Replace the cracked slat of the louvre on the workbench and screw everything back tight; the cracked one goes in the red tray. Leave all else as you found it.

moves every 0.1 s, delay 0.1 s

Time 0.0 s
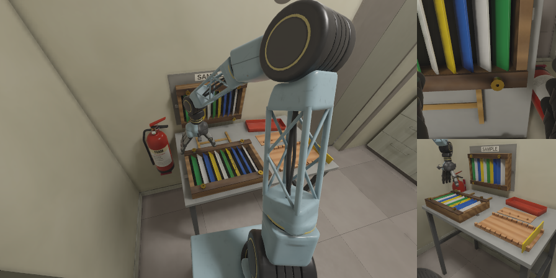C545 R482660397500600500401500486152t500408676i530590678m500590678r470590678e538520325

hold
B495500500
B482500500
B469500500
B464500500
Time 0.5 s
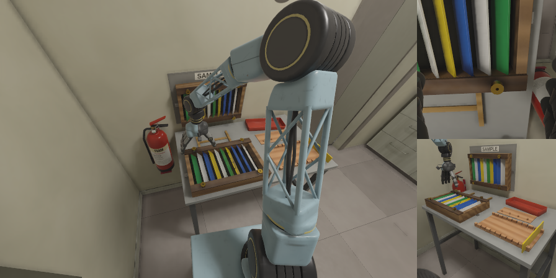C545 R482660397501600500401500486152t500408676i530590678m500590678r470590678e538520325

B472500500
hold
hold
hold
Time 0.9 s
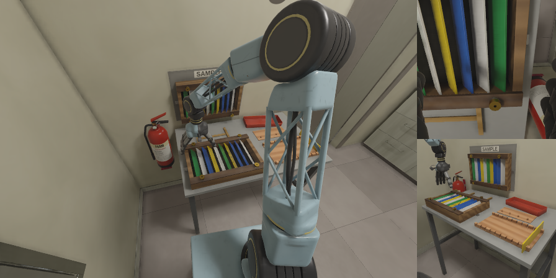C545 R482660397500600500401500486152t500408676i530590678m500590678r470590678e538520325

hold
hold
hold
hold
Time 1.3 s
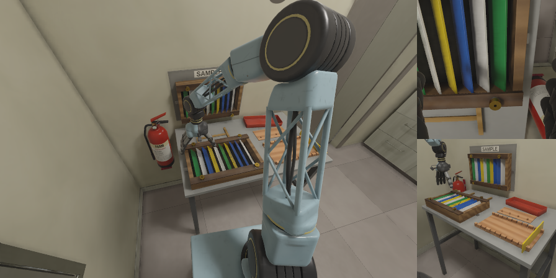C545 R482660397500600500401500486152t500408676i530590678m500590678r470590678e538520325

Ri500504498r500504498
Ri500515493r500515493
Ri500522489r500522489
Ri500523487r500523487
Ri500517488r500517488
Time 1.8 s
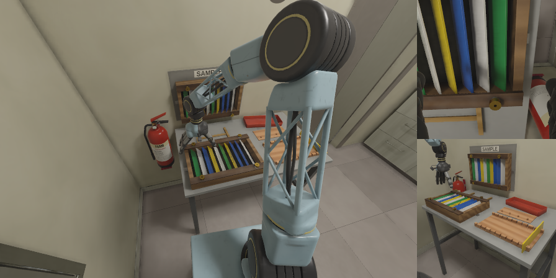C545 R482660397500600500401500486152t500408676i530607671m500590678r470607671e538520325

Ri500511491r500511491
Ri500510492r500510492
hold
Rt500501500m500499500
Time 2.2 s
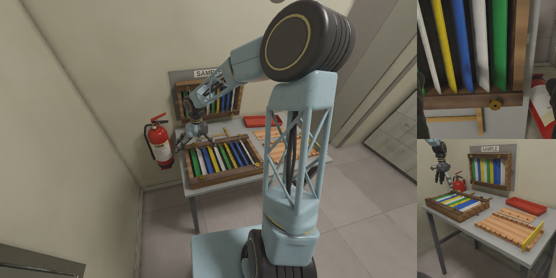C545 R482660397500600500401500486152t500407676i530622659m500590678r470622659e538520325

R502500496t500505500m500496500
R504499491500501500500t500508500m500492500
R509499483500502500500t500510500m500490500
R513498475500503500500t500511500m500490500
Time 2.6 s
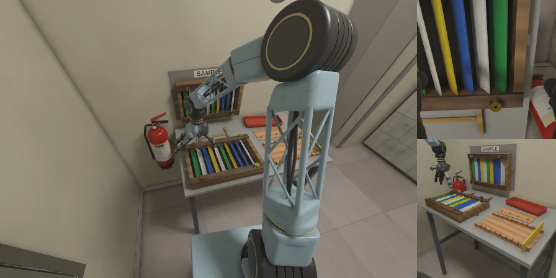C545 R483660395500600500401500487147t500413676i530625657m500584679r470625657e538519322

R519498465500504500500t500509499m500490499
R522497457500505500500t500508499m500490499
R525498452500506500500t500506499m500490499
R525498452500506500500t500506500m500489500
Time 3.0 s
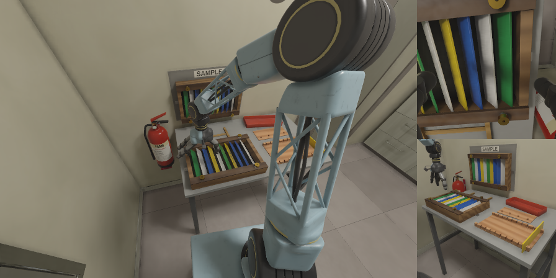C545 R490659380500600501400500493124t500424676i530625657m500571678r470625657e539512307

R522498457499505500500t500507500m500489500
R518498464499504500500t500508500m500488500
R513499475499503500500t500509500m500488500
R509499483499502500500t500509500m500488500
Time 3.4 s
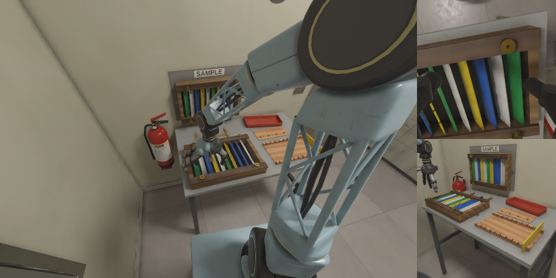C545 R498659364500600501400500500103t500431676i530625657m500558678r470625657e539507291

R505499492t500509500m500488500
Rt500509500m500488500
R500500500t500509500m500488500
Rt500509500m500488500
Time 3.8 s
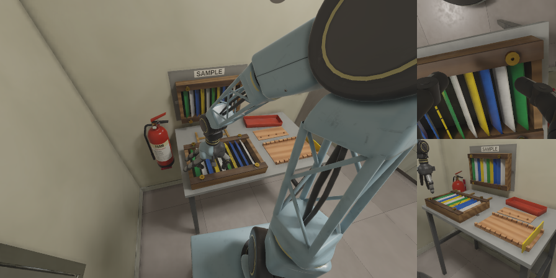C545 R500658360500600500400500501080t500441676i530625657m500544678r470625657e539507289

Rt500509500m500488500
R500500500500502500500t500510500m500495500
R500500500500506500500t500511500m500495500
R499501499500512500500t500512500m500497500
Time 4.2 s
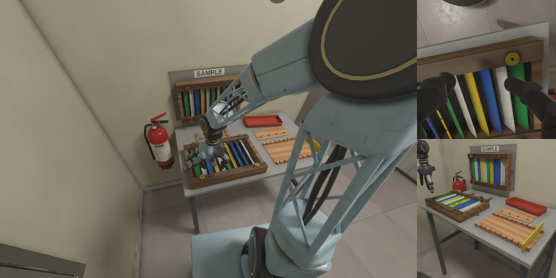C545 R500658360500600500400500503059t500451676i530625657m500533678r470625657e539507289

R498502499500521500500t500512500
R497503499500531500500t500512500
R497503499500538500500t500503499i500499501m500494499r500499501
R496503498500541500500t500512497i500496503m500479494r500496503
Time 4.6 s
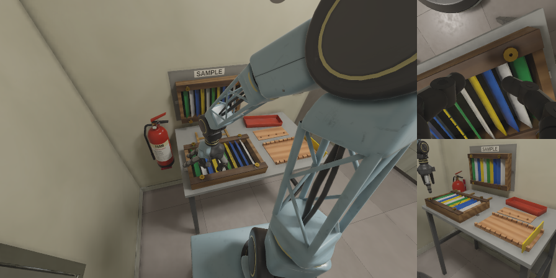C545 R499659360500600500406500535043t500463676i530625657m500530678r470625657e538507290

R496503498500542500500t500502500i500499500m500500501r500499500
R496503499500543500500t500502500m500501501
R496503499499543500500t500500501i500503498m500512503r500503498
R496503499499544500500
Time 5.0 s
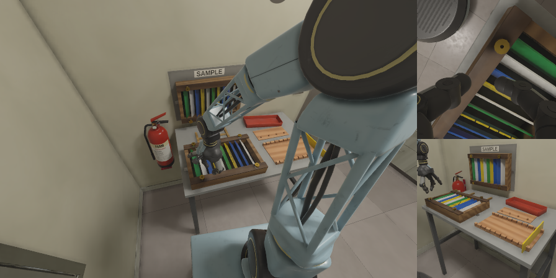C545 R497661360500600500442500581034t500467675i530623658m500524677r470623658e536507291

R496504499500544500500
R496504498500544500500
R495503498500543500500
R496503498500543500500
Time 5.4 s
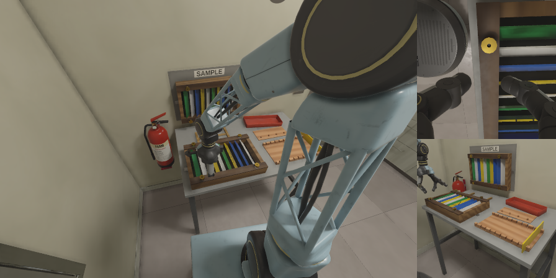C545 R496662359500600499499501600038t500468676i530625657m500529678r470625657e535508292

R496503499500544500500
R496504498500544500500
R496503499500544500500
R496503499501543500500
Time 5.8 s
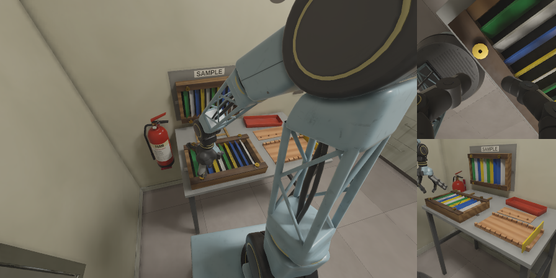C545 R494664358500600499563500578038t500468676i530625657m500529678r470625657e533508292

R496503499501543500500
R496504498500544500500
R496504499500544501500
R495503499500544500500
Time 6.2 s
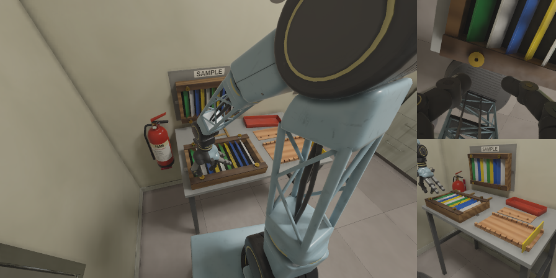C545 R492665358500600500594500535038t500468676i530625657m500529678r470625657e531508293

R496503498500543500500
R496503499500543500500
R496504499500544500500
R496503499500544500500
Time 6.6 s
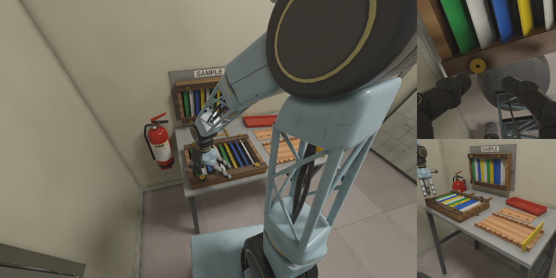C545 R491666357500600500597500475038t500468676i530625657m500529678r470625657e528508293

R496503499500535500500e498501502
R498501499500520500500e501500502
R500501500500510500500
R500500500500506500500
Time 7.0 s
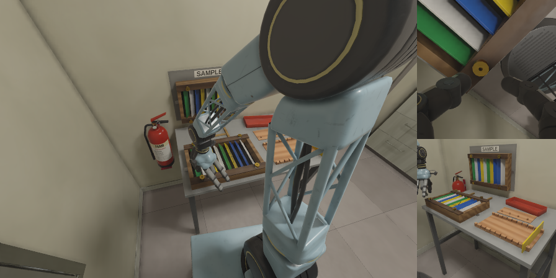C545 R489667357500600500579500438038t500468676i530625657m500529678r470625657e527509294

R500501499500506500500
R500500499500506500500
R499500500500506500500
R499500500500505500500
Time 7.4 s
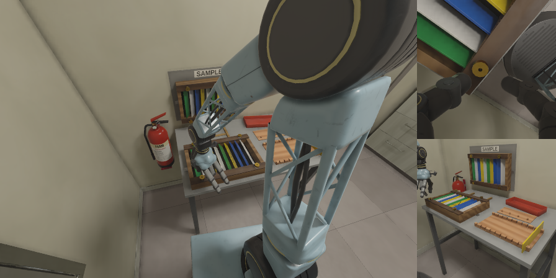C545 R489667357500600500572500431038t500468676i530625657m500529678r470625657e527509294

R499501500500506500500
R500501500500506500500
R500500500500506500500
R500500500500506500500
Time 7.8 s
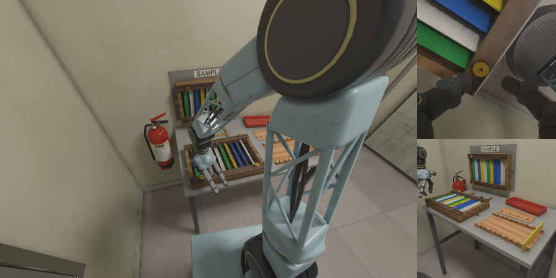C545 R489668357500600500566500425038t500468676i530625657m500529678r470625657e527509294

R500500499500506500500e495500497
R499501500500506500500
R499501499500506500500e489500494
R500501500500506500500e487500494
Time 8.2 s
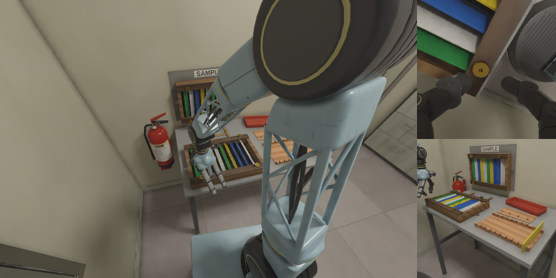C545 R489668357500600500560500420038t500468676i530625657m500529678r470625657e525509293

R499500500500506500500e486500492
R499500500500507500500e486501492
R500500500500507500500e486501492
R500500499500507500500e486501492
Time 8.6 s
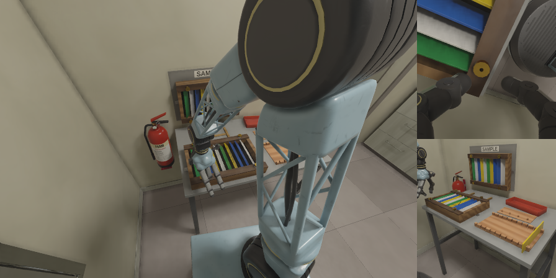C545 R489668357500600500553500415038t500468676i530625657m500529678r470625657e519509290

R499500499500507500500e486501493
R499501500500507500500e486502493
R500501500500506500500e485502493
R500501500500506500500e485502493
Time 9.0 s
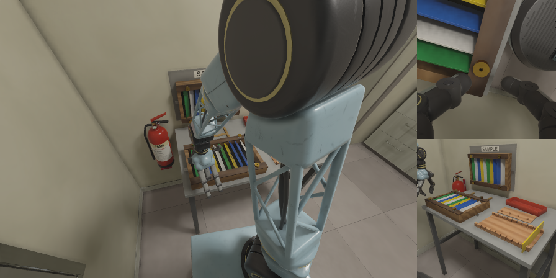C545 R488668357500600500545500410038t500468676i530625657m500529678r470625657e513510287

R500500500500507500500e486502493
R499500500500507499500e486502493
R499501500500507499500e486503493
R499501500500507500500e484503492
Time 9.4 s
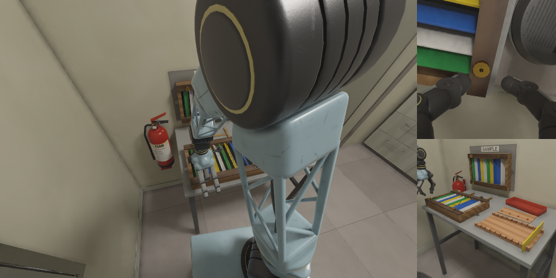C545 R488668357500600500536500407038t500468676i530625657m500529678r470625657e508511285

R500501500500509500500e479504490
R500500500501510500500e477505489
hold
R499500500500502500500
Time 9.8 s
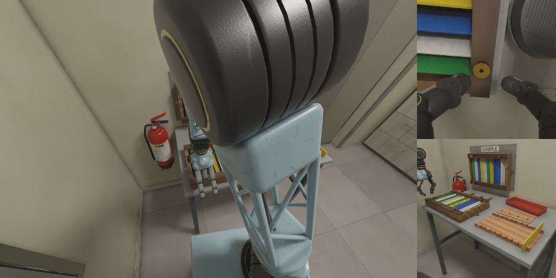C545 R488669357500600500524500403038t500468676i530625657m500529678r470625657e500512281

R501500500
hold
hold
R500502501500502500500
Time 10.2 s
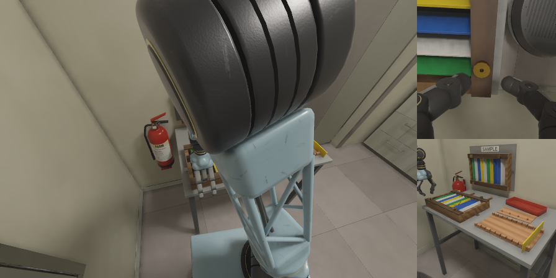C545 R488669357500600500524500403038t500468676i530625657m500529678r470625657e500512281

R500506502500505500500e488505502
R500512503500507500500e478509503
R500516504500509500500e470513505
R500518504500508500500e470514506
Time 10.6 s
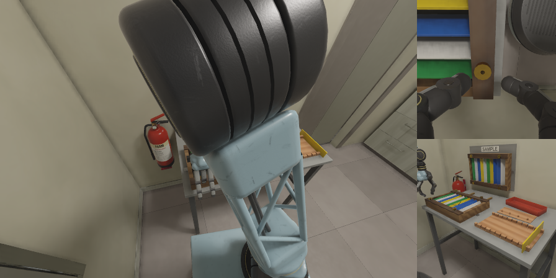C545 R488672357500600500517500401038t500468676i530625657m500529678r470625657e493516282

R500517503e476512506
R500512501e484509504
R500507500e489506501
Re493503499
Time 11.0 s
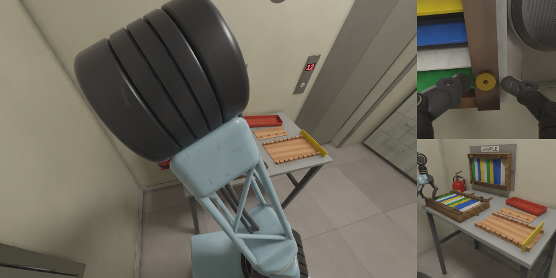C545 R488678358500600500511500401038t500468676i530625657m500529678r470625657e485520284

hold
hold
hold
R500501500
Rt500504500m500496500e493503498
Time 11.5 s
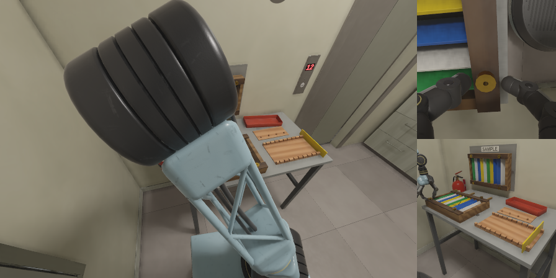C545 R487678358500600500511500401038t500468676i530625657m500529678r470625657e484520284

Re490504496
Rt500504500m500495500
Rt500504500m500495500e495502497
Rt500504500m500495500
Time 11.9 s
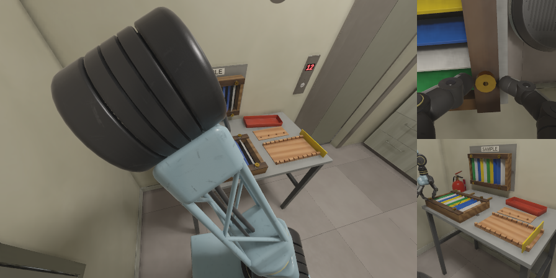C545 R488678358500600500511500401030t500472676i530625657m500525678r470625657e481521283

Rt500504500m500495500
R500500500500497500500t500504500m500495500
R501500500500481500500t500500501m500499500
R500500500500463500500t500511496i500498502m500483493r500498502
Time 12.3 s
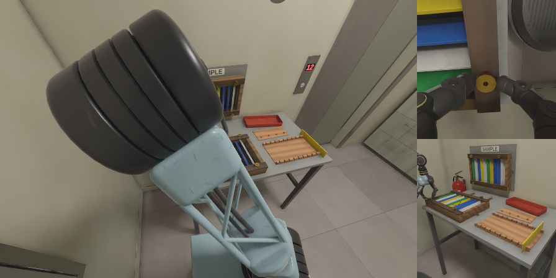C545 R487678358500600500515500401024t500475676i530625657m500522678r470625657e482521283

R501500500500452500500t500522491i500495505m500467484r500495505
R500500500500450500500t500530486i500492507m500456475r500492507
R500499500500450500500i500492507m500458476r500492507
R500499500500453500500t500530486i500492506m500458476r500492506
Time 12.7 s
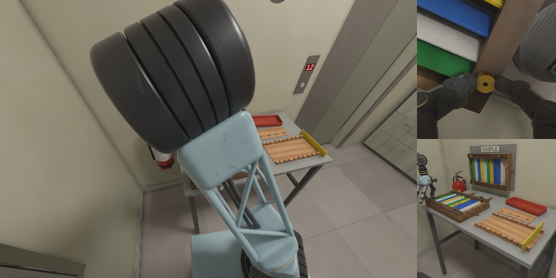C545 R488679358500600500571500430019t500476675i530619662m500519677r470619662e491517288

R500499500500469500500i500491506r500491506
Ri500493505r500493505
Ri500492505r500492505
Ri500492505r500492505
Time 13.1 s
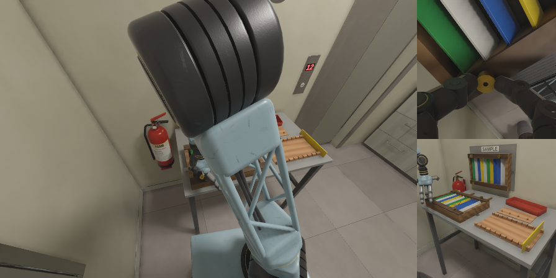C545 R488679358500600500592500460019t500477675i530610669m500519677r470610669e494516290

hold
Ri500495503r500495503
Rt500522491m500467484
R500498499t500508498i500501500m500488496r500501500
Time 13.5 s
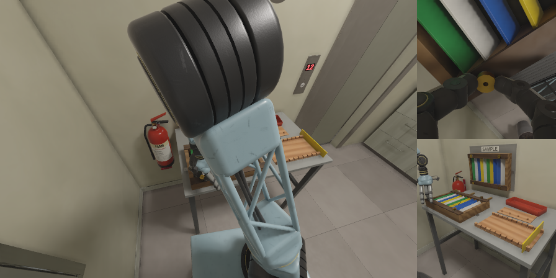C545 R488679358500600500592500460019t500477675i530602674m500519677r470602674e494516290

Rt500499500i500503498m500500501r500503498
R500498499m500501500
Rt500500499i500501499r500501499
R505498498t500500499m500500499
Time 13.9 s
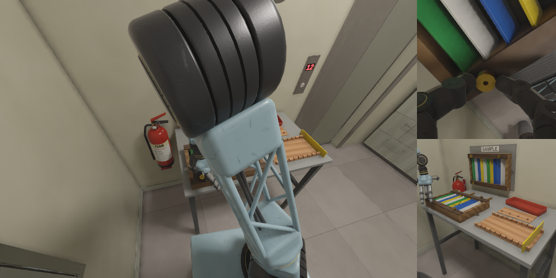C545 R488678358500600500592500460024t500474676i530604672m500522678r470604672e495516289

R509498495t500498499m500502499
R508498487500504500500t500495500i500507496m500506500r500507496
R504499478500508500500t500497499i500513491m500507500r500513491
R506499476500510500500t500500499i500512491r500512491
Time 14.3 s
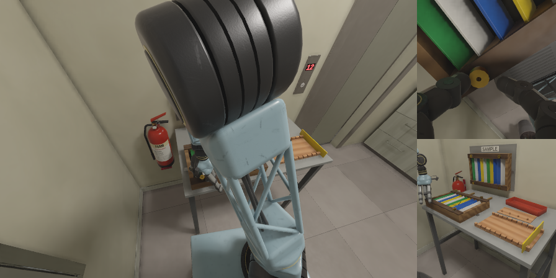C545 R489677354500600500589500455037t500466676i530611668m500526678r470611668e498514286

R511500480500511500500i500511491m500503500r500511491
R517500489500511500500
R520500497500511500500t500502500i500510492r500510492
R520500507500511500500t500502500i500509492r500509492
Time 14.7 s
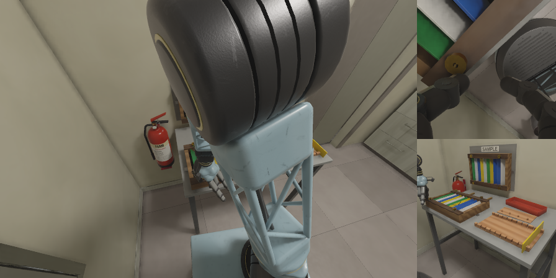C545 R495677348499600500582501443038t500467675i530619662m500528677r470619662e502512284

R517500517500512499500t500501500i500505496r500505496
R507500521499511499500i500504496r500504496
R498500521500511500500t500498501
R489500518500511500500i500502498r500502498
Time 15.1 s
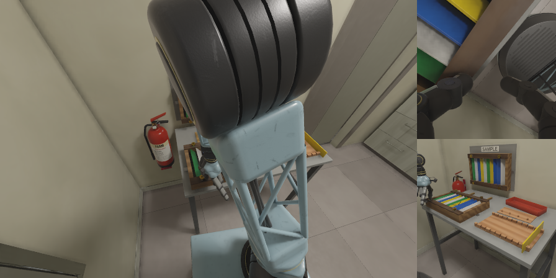C545 R499677355500600500572500431034t500471675i530624658m500528678r470624658e499514287

R483500512500511500500t500496502i500501499r500501499
R477500503500511500500
R476501494500511500500t500496501
R477501485500510500500
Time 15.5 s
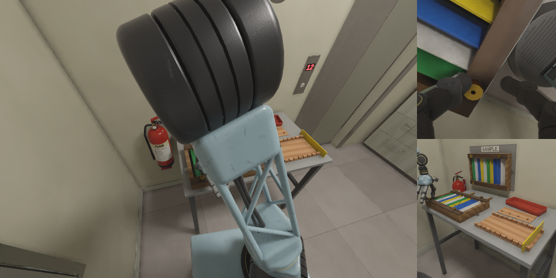C545 R491677357500600500560500420039t500467676i530625657m500528678r470625657e492516286

R482501478500510500500
R491501476500510500500t500501500
R500500478500510500500t500503500
R509500482500510500500t500504500
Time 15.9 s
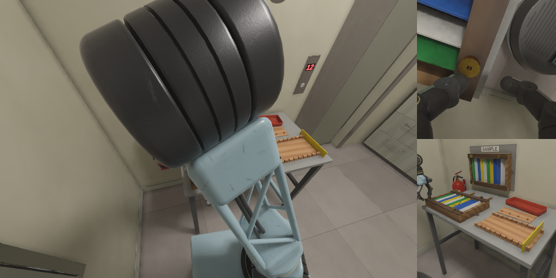C545 R486677349500600501549500413041t500464677i530625657m500528678r470625657e492515279

R516500487499511500500t500505499
R523500496499511500500t500506499
R524500506500512500500
R517500515500512500500
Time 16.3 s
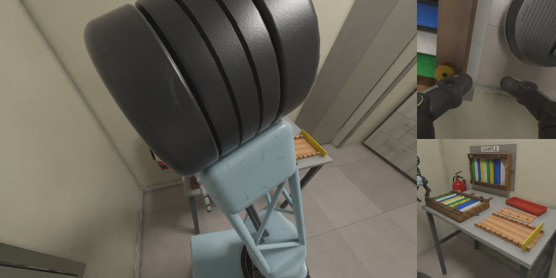C545 R494677347500600500533500406034t500471676i530625657m500528678r470625657e495514278

R509500519500511500500
R499500521500511499500t500498500
R491500519500511499500t500496501e475512504
R482500513500511500500t500495501e469514496
